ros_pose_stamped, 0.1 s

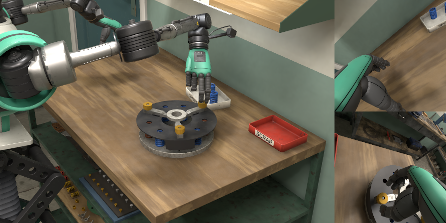R 574 -260 120, -1 -1 -100, -55 -83 2, 44, tips 15 17 124, 23 76 125, 6 76 125, -10 40 66, -21 39 60. L 485 154 149, 0 -1 -100, -100 0 0, 96, tips 15 12 123, 21 -106 124, 4 -106 125, -13 -107 122, -28 -104 102. Base. Camera -244 -1310 796, 48 73 -48, 84 -55 0
right_pose: {position: {x: 0.5741, y: -0.2600, z: 0.1201}, orientation: {x: 0.957, y: -0.289, z: -0.002, w: 0.008}}
right_gripper: {position: 0.0438}
right_thumb: {thumb_x: 0.0151, thumb_y: 0.0173, thumb_z: 0.1244}
right_index: {index_x: 0.0235, index_y: 0.0765, index_z: 0.1254}
right_middle: {middle_x: 0.0060, middle_y: 0.0758, middle_z: 0.1254}
right_ring: {ring_x: -0.0098, ring_y: 0.0402, ring_z: 0.0662}
right_little: {little_x: -0.0214, little_y: 0.0389, little_z: 0.0598}
left_pose: {position: {x: 0.4853, y: 0.1539, z: 0.1488}, orientation: {x: 0.707, y: -0.707, z: 0.003, w: 0.000}}
left_gripper: {position: 0.0960}
left_thumb: {thumb_x: 0.0151, thumb_y: 0.0120, thumb_z: 0.1231}
left_index: {index_x: 0.0211, index_y: -0.1057, index_z: 0.1242}
left_middle: {middle_x: 0.0040, middle_y: -0.1062, middle_z: 0.1253}
left_ring: {ring_x: -0.0125, ring_y: -0.1069, ring_z: 0.1215}
left_little: {little_x: -0.0281, little_y: -0.1044, little_z: 0.1022}
base: {forward: 0.0000, left: 0.0000, turn_left: 0.000}

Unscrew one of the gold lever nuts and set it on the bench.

right_pose: {position: {x: 0.5726, y: -0.2590, z: 0.1035}, orientation: {x: 0.958, y: -0.288, z: -0.001, w: 0.008}}
right_gripper: {position: 0.0359}
right_thumb: {thumb_x: 0.0151, thumb_y: 0.0217, thumb_z: 0.1244}
right_index: {index_x: 0.0235, index_y: 0.0715, index_z: 0.1254}
right_middle: {middle_x: 0.0060, middle_y: 0.0709, middle_z: 0.1253}
right_ring: {ring_x: -0.0097, ring_y: 0.0403, ring_z: 0.0664}
right_little: {little_x: -0.0211, little_y: 0.0389, little_z: 0.0591}
left_pose: {position: {x: 0.4855, y: 0.1539, z: 0.1492}, orientation: {x: 0.707, y: -0.707, z: 0.003, w: 0.000}}
